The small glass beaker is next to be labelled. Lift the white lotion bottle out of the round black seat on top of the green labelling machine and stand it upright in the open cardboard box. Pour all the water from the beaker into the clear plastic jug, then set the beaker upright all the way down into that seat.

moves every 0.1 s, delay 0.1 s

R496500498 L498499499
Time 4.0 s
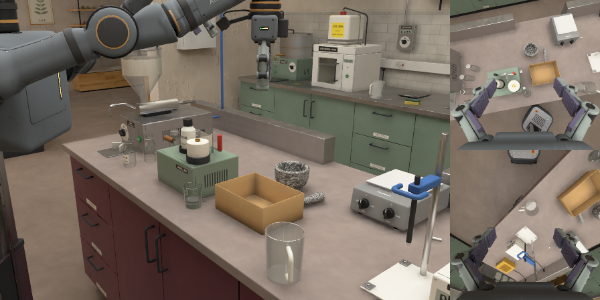C518 R521538478500600500512500599106e447509456 L485518596551581529547502412106e402520616

R496497498 L498496499e501497500
R496490498e500490500 L498489499e501491500
R496482498e500483500 L497482499e502485500
R496478498e500479500 L498477499e501479500
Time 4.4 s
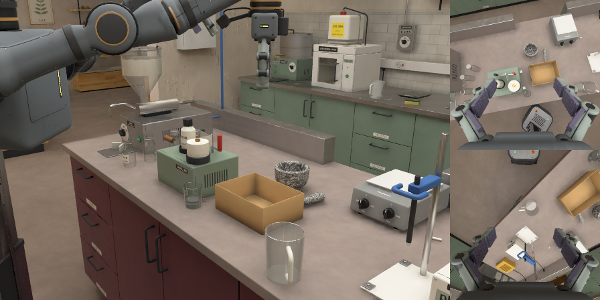C518 R521536478500600500513500599106e447507456 L486516596551581529547502412106e402519616

R496480498e500480500 L497479499e501481500
R496487498e500487500 L498486499e501488500
Le501495500
hold
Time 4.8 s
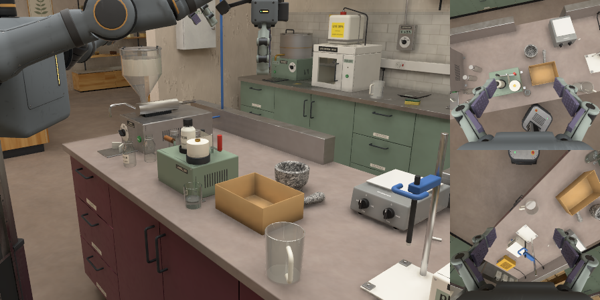C518 R520530478500600500513500599106e447501456 L485510596551581529547502412106e402512616

hold
hold
hold
hold
L500502503499497499500
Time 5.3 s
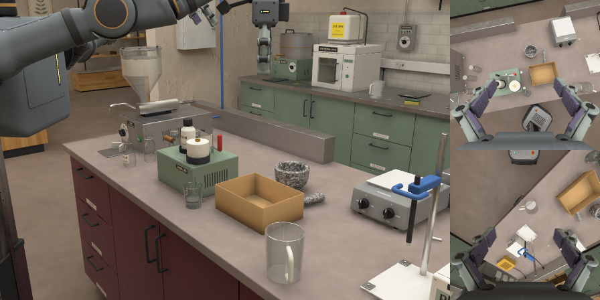C518 R521531478500600500513500599106e447500456 L486510597551581529547502412106e402512616

L509510514495489499500e507508500
L521525532489477499500e514515499
L530547553485462499500e518523498
L530572571483449500500e524536496
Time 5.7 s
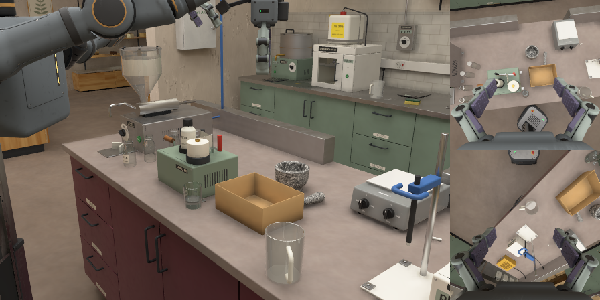C518 R520530478500600500513500599106e447500456 L489513601548582530556497417106e405514616

Re501504500 L521598583486439502500e524545494
L502616586491434505500e520551492
Re500504500 L480623580498435508500
L462614567503443510500
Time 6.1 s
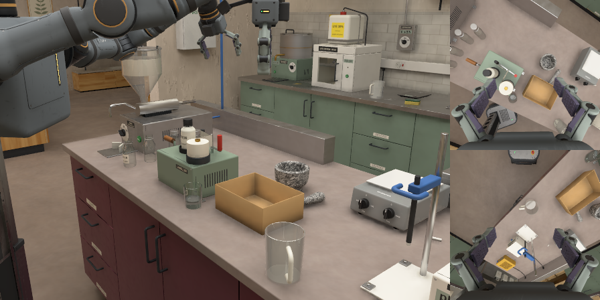C518 R521531478500600500513500599106e446500456 L498543627523590538595488471106e412528614

L455592549507455510500
L462561530507470508500
L476531513
hold
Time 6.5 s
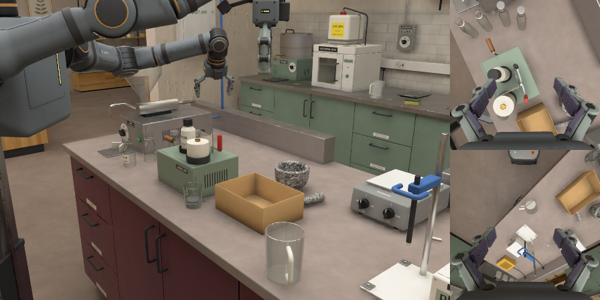C518 R521530478500600500513500599106e447500455 L487577647488589544596499528106e413540612

L495501499
hold
hold
hold
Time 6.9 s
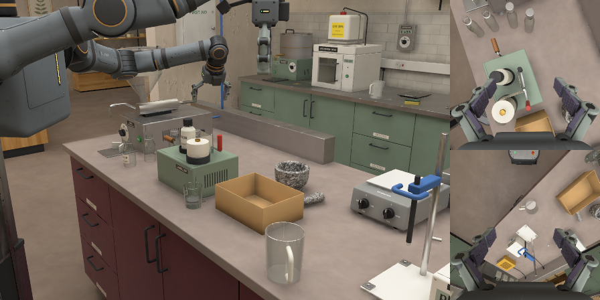C518 R521530478500600500513500599106e446500455 L485580648484588545594500533106e413542611

hold
L496498499
Re500504500 L495497498
L494497497
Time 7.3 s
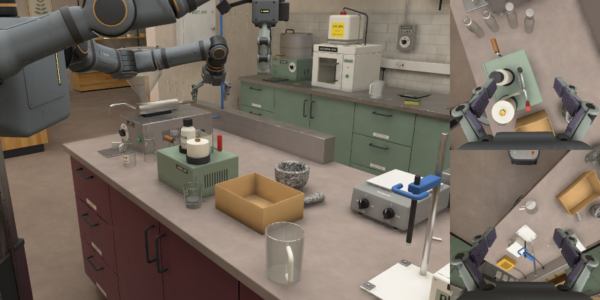C518 R521530478500600500513500599106e446500455 L484580649484588545594500533106e413542611

hold
L496498499500499500500
L497499499
hold
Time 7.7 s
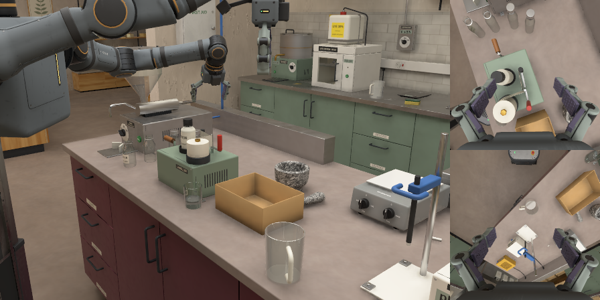C518 R521530478500600500513500599106e447500455 L484580648484588545594500533106e412540612

L497499499500500500486
L492503494501496500500
Re500504500 L485511486501491501463
L475523479501483501500
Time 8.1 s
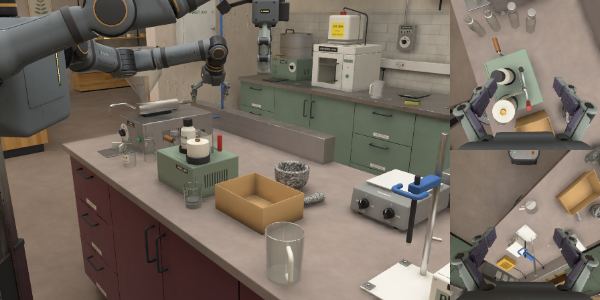C518 R521530478500600500513500599106e446500455 L483581648483587545593500536101e412541612

L467533474501476501500
L463542480502472501500
L462548489503471502500
L466548500502477502500
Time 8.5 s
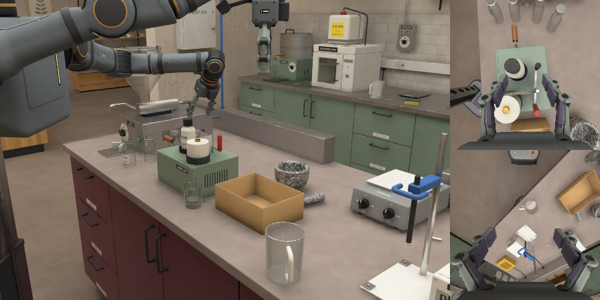C518 R521530478500600500513500599106e447500455 L473593640470586541580500560069e409541613

L472545507502485501500
Re500504500 L479537511501492501500
L484529510
L488521507500499500500
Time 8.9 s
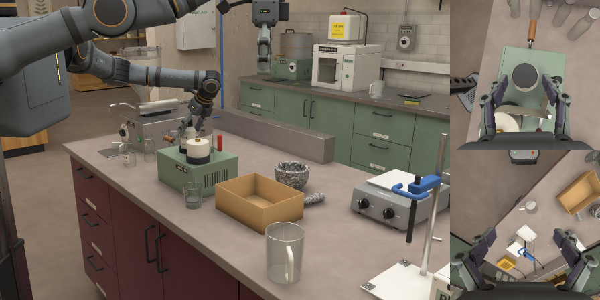C518 R521530478500600500513500599106e446500455 L465608643461585536568500573069e407547611

L490514505500501499481
L493508502
L495503501
Re500504500 L497500499500500500500
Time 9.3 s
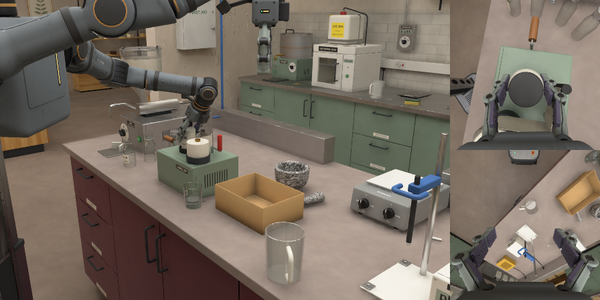C518 R521530478500600500513500599106e446500455 L462614645461585536568500573055e405549611

hold
hold
hold
L497498499
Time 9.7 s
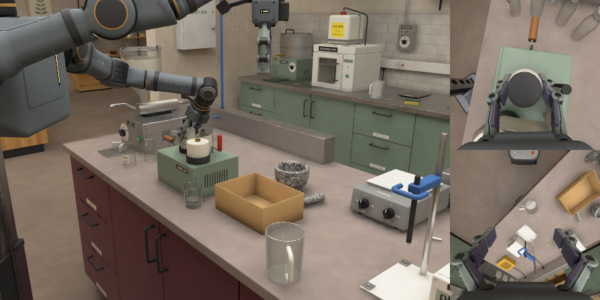C518 R521530478500600500513500599106e447501455 L462614645461585536568500573054e405549611

L497494499
L498487499
L500473498500502501500
L504459496501506502500
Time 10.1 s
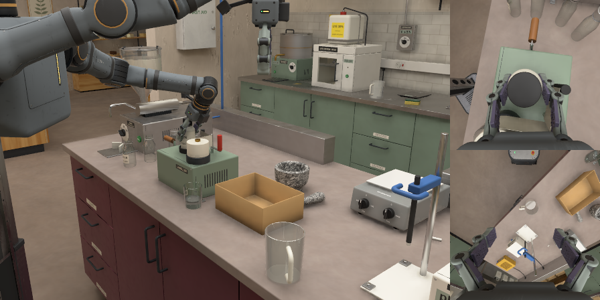C518 R521530478500600500513500599106e447500455 L462612645461585536568501573054e405548611

L512447489501513503500
L520443482500520504500
Re500505501 L528449472499526502500
L532460464498529500500
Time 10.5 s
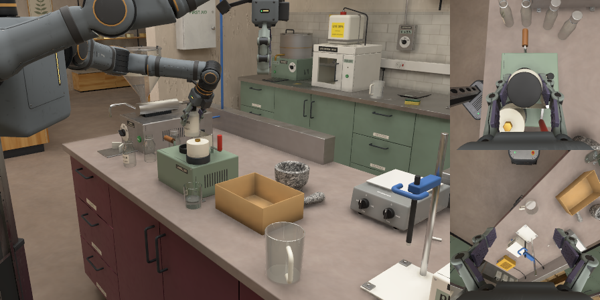C518 R521530478500600500513500599106e446499455 L468596642464583542579503561054e407539614

L534474457497531497500
L533484452496531495500
L533494449495531493500
L533501449495530492500
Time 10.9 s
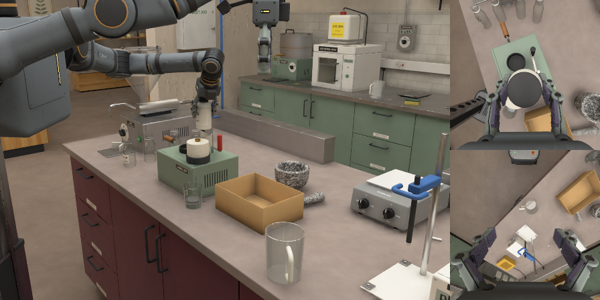C518 R521530478500600500513500599106e447500455 L481587627484586549596502528054e409541613

L535508451496531492500
Re500504500 L537513454498531493500
L540517457500531494500
L543520458502531496500
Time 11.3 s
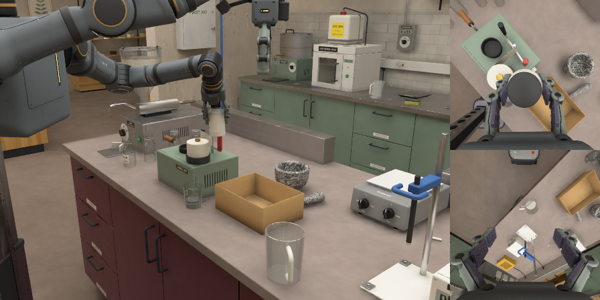C518 R521530478500600500513500599106e446500456 L494590611509588547599494491054e411553608

L544523457504531498500
L543526455505531501500
Re500504500 L541530454505530502500
L539533454505530503500
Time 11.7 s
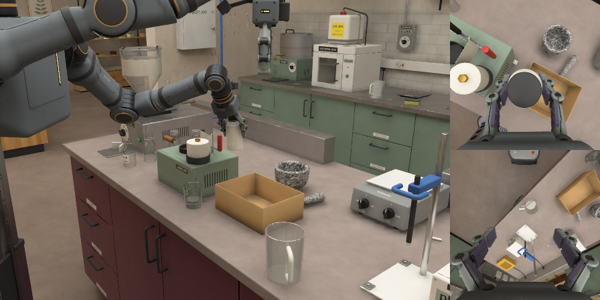C518 R521530478500600500513500599106e446500456 L509599597527586544590495456054e417573591

L537537455504530502500
L535539458503530501500
L529537464501528500500
L522531472500523500500
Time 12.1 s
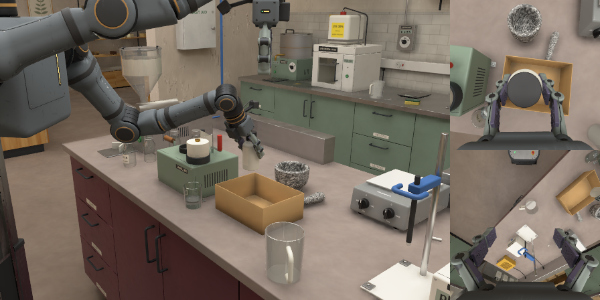C518 R521530478500600500513500599106e447500456 L523611582538585536569500428054e422583572

L512519482500515500500
L505509490
hold
hold
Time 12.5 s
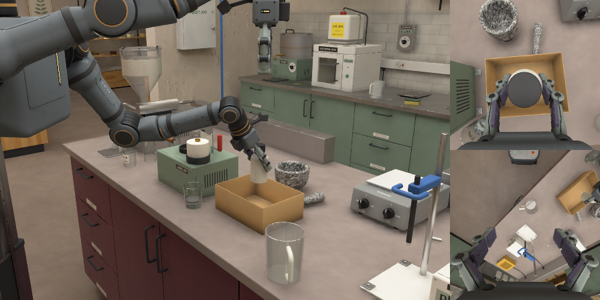C518 R521530478500600500513500599106e446500456 L528618577544585530556500417054e423585566

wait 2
L498498499
Re501506500
L499498499
hold
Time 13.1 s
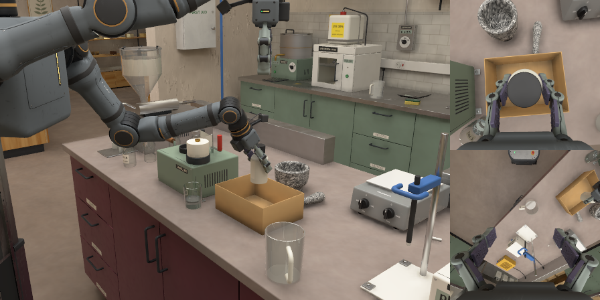C518 R521530478500600500513500599106e446500456 L528619577544585529556500417054e423585566

hold
hold
L498509499
L498522499
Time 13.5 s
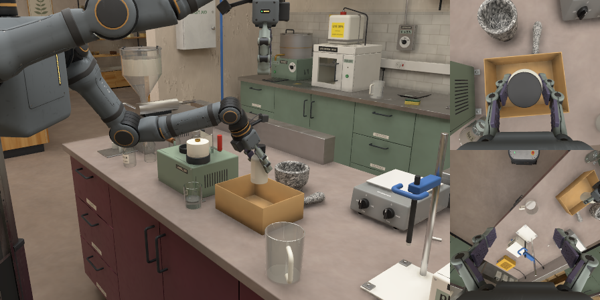C518 R521530478500600500513500599106e447501456 L528619577544585530556500417054e423585566

L497538499
L497545499
L497545499
L497539498
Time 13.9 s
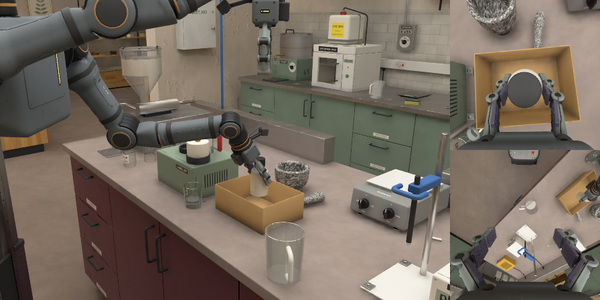C518 R521530478500600500513500599106e447500456 L528632577543585530556500417054e421586564

L497528498
L497520498
L497514499
L498511499
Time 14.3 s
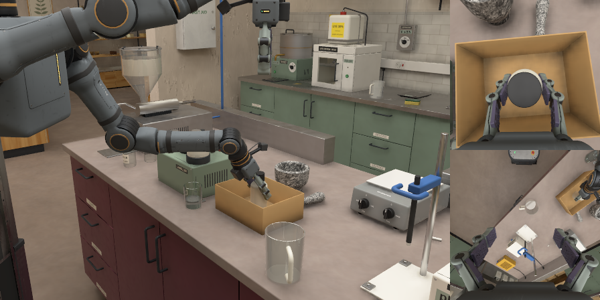C518 R521530478500600500513500599106e447500456 L528643577544585530556500417054e421588561

L498508499
L499505499
L498502499
hold
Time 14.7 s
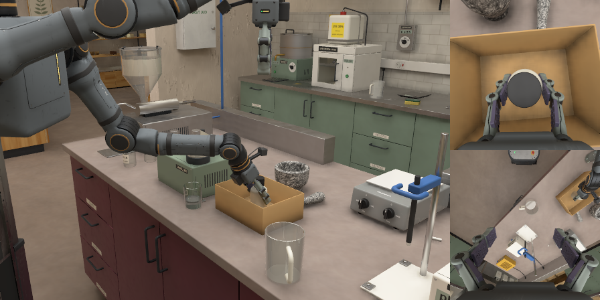C518 R521530478500600500513500599106e447500456 L528646577544585530556500417054e421588560

hold
hold
L498500499500500500524
hold
hold
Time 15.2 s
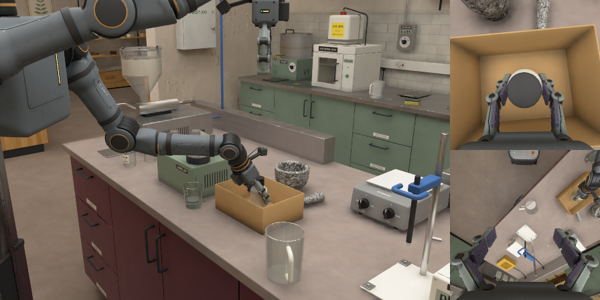C518 R521530478500600500513500599106e447500456 L528646577544585530556500417054e421588560

L499499499
hold
hold
L499497499
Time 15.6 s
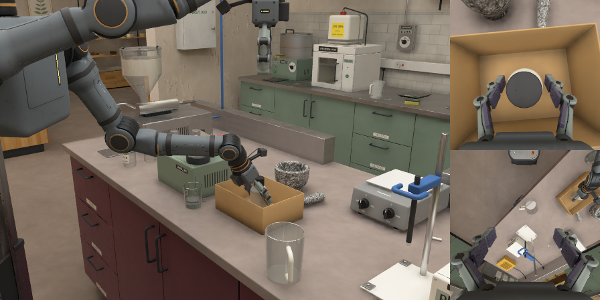C518 R521530478500600500513500599106e447500456 L528647577544585530556500417078e421588560

L497491498
L496483497
L493469495
L491456495500499500517
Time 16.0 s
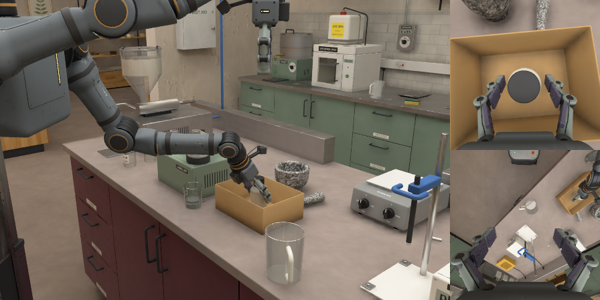C518 R521530478500600500513500599106e447500456 L527644576544585529556500417078e420588561

L487446495498496499500
L484445496496491497522
L481456499491481494500
L478472502488473491500
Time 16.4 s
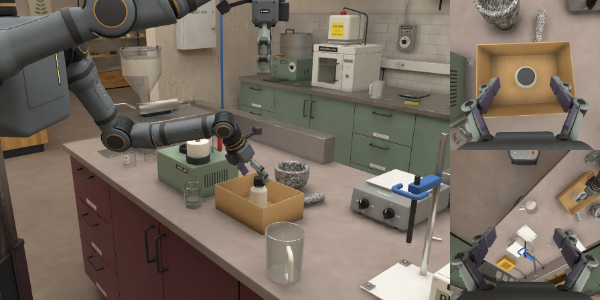C518 R521530478500600500513500599106e447500456 L523627575544585530561496421100e417588564

L476486504485467489500
L475492504484465489500
L475494504484464489500
L475495505484465488500
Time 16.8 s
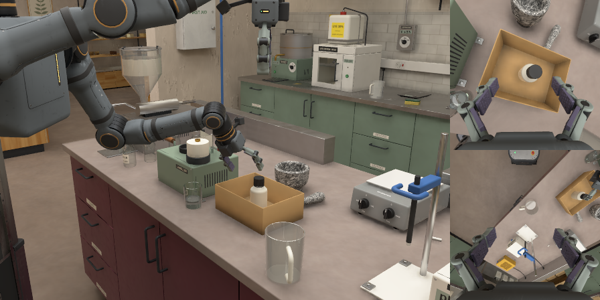C518 R521530478500600500513500599106e447500456 L515621576543585531584475451100e412588570

L475496505484465488500
L475496504484465488500
L475497504485465488500
L475497504485465488500
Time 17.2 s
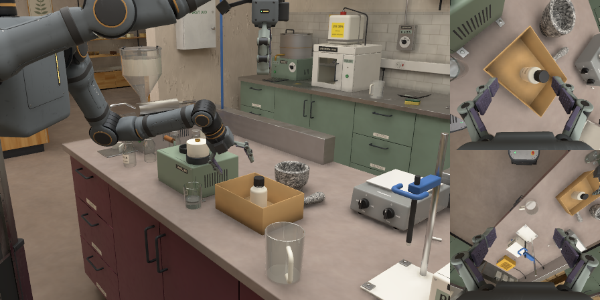C518 R521530478500600500513500599106e447500456 L507620578542585533590457496100e405587575

L475498504485465487500
L476498503485465487500
L476499504485465487500
L476500504485465487500
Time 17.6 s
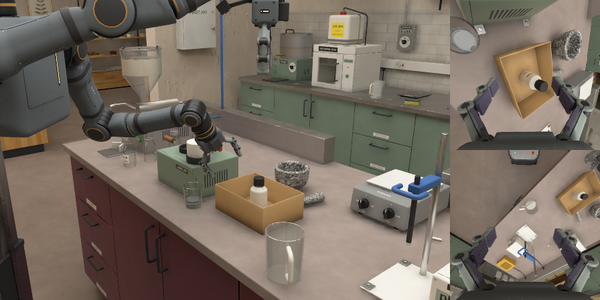C518 R521530478500600500513500599106e447500456 L499620579541584535575447540100e399585581

L475502504485465487500
L475503503486465487500
L475503503486465486500
L476504503486465486500
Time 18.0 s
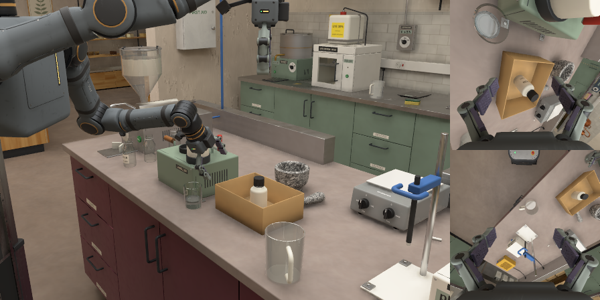C518 R521530478500600500513500599106e447500456 L490621580539584537542448575100e393581587

L476505504486465486500
L476505504486465486500
L476506504486465485500
L476506503486465485500
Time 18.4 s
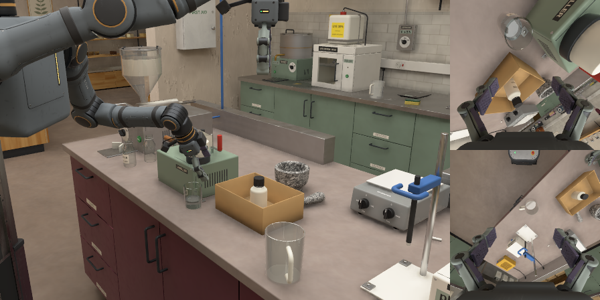C518 R521530478500600500513500599106e447500456 L483623582538584539498459591100e387577592

L476507503486465485500
L476507503486465485500
L476507504487465485500
L477507504487466485500
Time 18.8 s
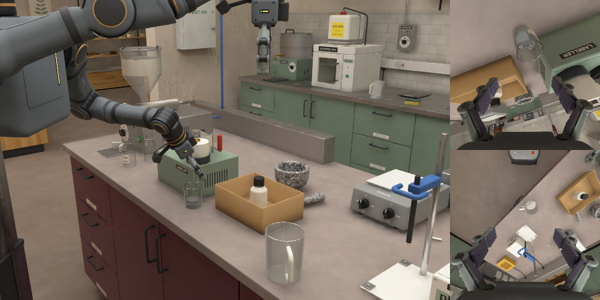C518 R521530478500600500513500599106e447500456 L475626583536584541454478586100e383571597

L479506503489470487500
L483505503491475489500
L489503501494485493500
L494501500497493497500
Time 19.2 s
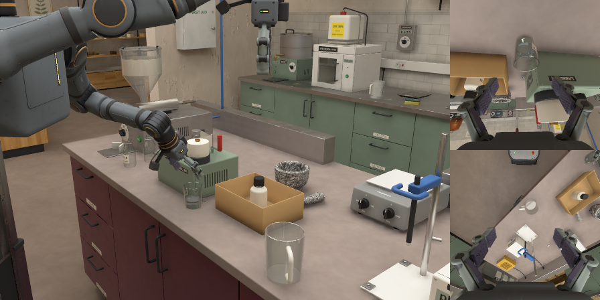C518 R520530478500600500513500599106e447500456 L468628585535584542425498566100e379566601

hold
hold
hold
L500512501500500500493
L501527503500500500484
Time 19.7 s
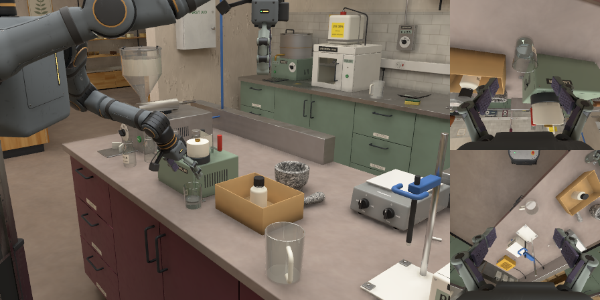C518 R521530478500600500513500599106e447500456 L467629585535584542423500564100e379565602

L503542505
L505547507
L506543508
L506534509
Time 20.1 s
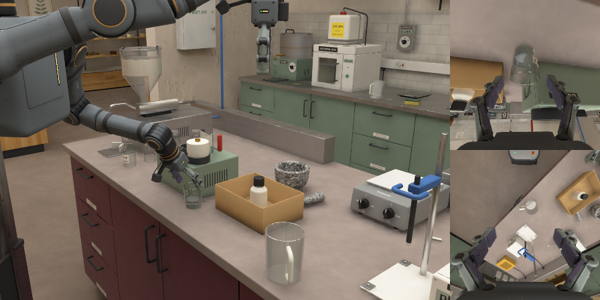C518 R520530478500600500513500599106e447500456 L469641587534584542423500563084e375576591

L506523508
L504515506
L502507503
hold
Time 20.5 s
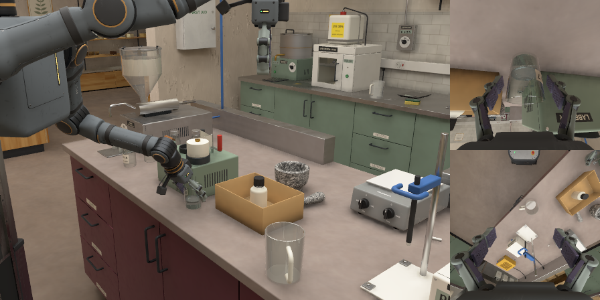C518 R521530478500600500513500599106e447500456 L471651590534584542423500564084e375581585

hold
L499499499500500500468
hold
hold
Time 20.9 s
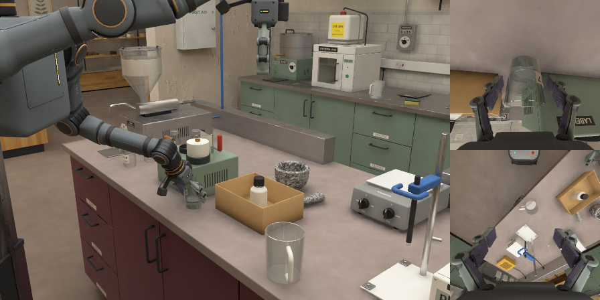C518 R520530478500600500513500599106e447500456 L472652590534584542423500564084e376581584

hold
hold
hold
hold
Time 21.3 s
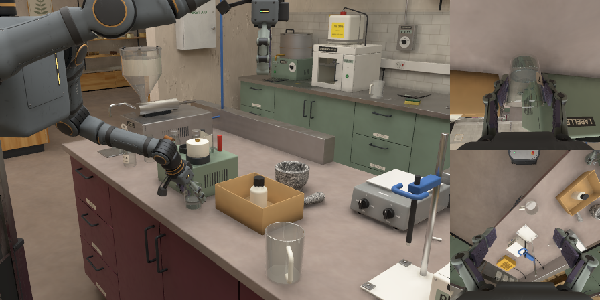C518 R521530478500600500513500599106e447500456 L472652590534584542423500564060e376581584

hold
L499492499
L499485499
L499472499
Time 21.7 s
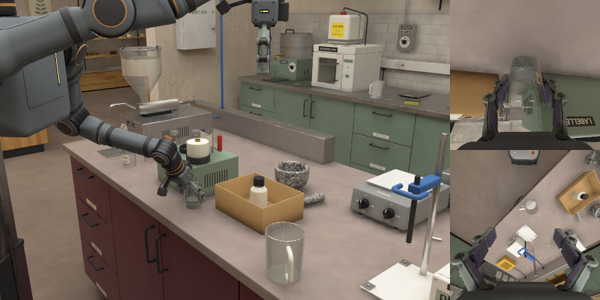C518 R521530478500600500513500599106e447500456 L472652590534584542423500564060e376581585

L500462496500502500500
L504460487500508500500
L510464477500514500500
L514475469501520500500
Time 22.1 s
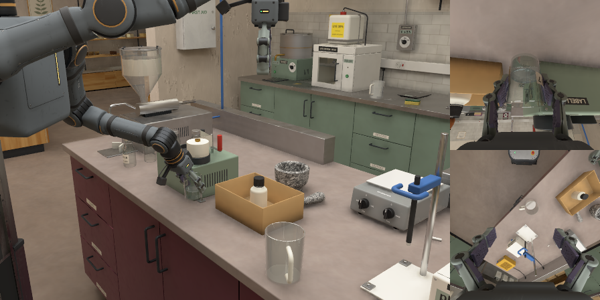C518 R521530478500600500513500599106e447500456 L472641589536584541425500566060e377575593

L516482465500522499500
L516489463500523499500
L516490463500523500500
L516491463500523500500
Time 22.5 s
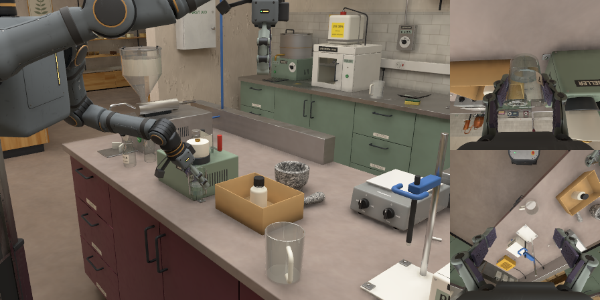C518 R521530478500600500513500599106e447500456 L478634578545584531443500582060e377576591

L516491463500523500500
L515491463499523500500
L515491463500523500500
L515491463500523499500
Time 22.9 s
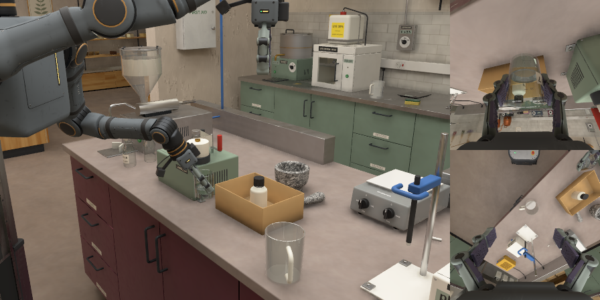C518 R521530478500600500513500599106e447500456 L484631565551584518468499595060e378582583

L514491463500523499500
L514491463499523500500
L514491463499524500500
L514491463499524500500
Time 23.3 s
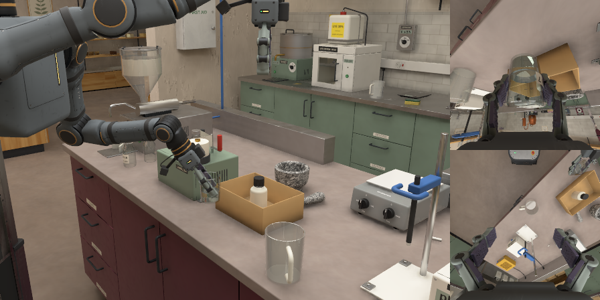C518 R521530478500600500513500599106e446500456 L489629553554584503495500600060e381588576

L514491463500523500500
L514491464500523500500
L514491464500523500500
L513491463500523499500
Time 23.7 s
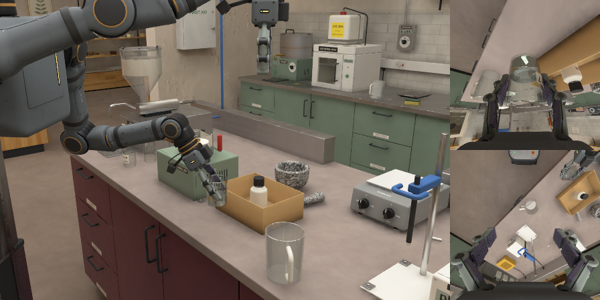C518 R521530478500600500513500599106e446500456 L495626540552584488523500597060e387592567

L513491464500523500500
L513491464500523500500
L513491464499523500500
L513491464499523500500
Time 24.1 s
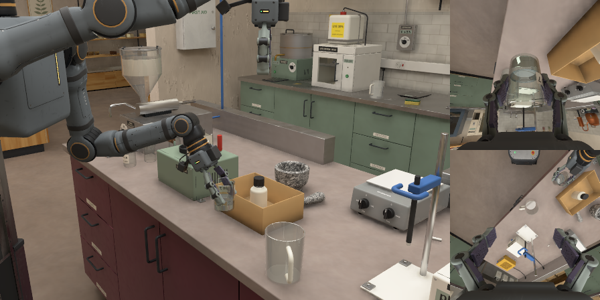C518 R521530478500600500513500599106e446500456 L500624528547584474549500587060e395594558

L512491464500523500500
L512491464500523500500
L512491464500523499500
L512491465500523499500
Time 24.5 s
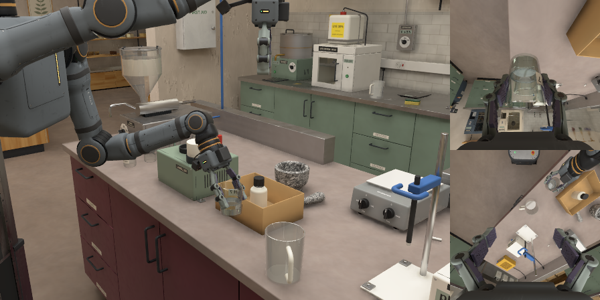C518 R521530478500600500513500599106e446500456 L505621515538584462571500571060e405595549

L512490465500523500500
L512490465500523500500
L512490466499522500500
L510492470500520500500
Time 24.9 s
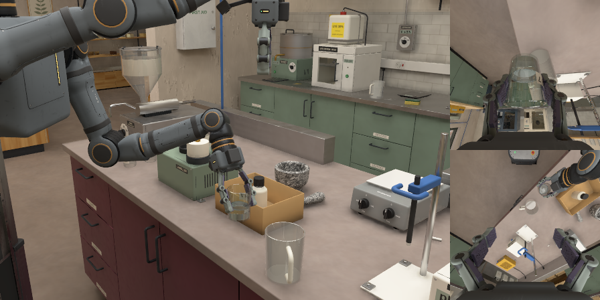C518 R521530478500600500513500599106e446500456 L509619503526584453588500548060e416592540

L507493476500516500500
L503495485500510499500
L500496493
hold
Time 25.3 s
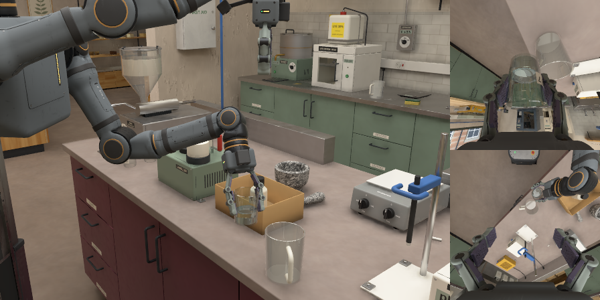C518 R521530478500600500513500599106e446500456 L513617494515584448596500529060e425588534

hold
hold
hold
hold
